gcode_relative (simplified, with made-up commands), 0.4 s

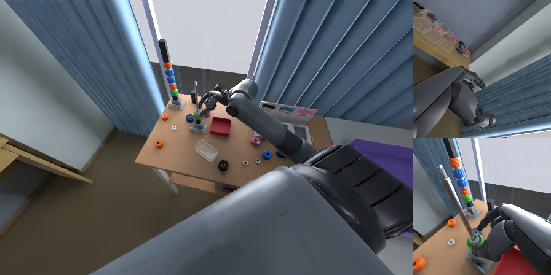R 528 -224 129, 14 67 -73, 93 -33 -13, 19, tips 17 22 124, 26 70 125, 6 44 70, -13 41 62. L 371 448 408, 79 -61 -12, -56 -78 27, 39, tips 17 -8 124, 27 -83 125, 6 -44 75, -13 -40 67. Base. Head -27 56. Camera 113 -32 579, 50 -26 -83, -46 -89 0

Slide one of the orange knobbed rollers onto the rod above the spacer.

T1 G91 G1 X-11.2 Y-66.4 Z13.1 A0.0 B0.0 C0.0 S20.6
T1 M100 (middle) 0.0 -0.2 2.2
T1 M100 (ring) 0.1 -0.2 1.4
T2 G91 G1 X42.0 Y-63.8 Z-53.3 A5.6 B2.0 C-9.0 S25.4
T2 M100 (thumb) 0.5 -11.0 -0.7
T2 M100 (index) -0.5 9.8 -1.3
T2 M100 (middle) 0.0 0.2 -1.9
T2 M100 (ring) -0.1 0.4 -1.0
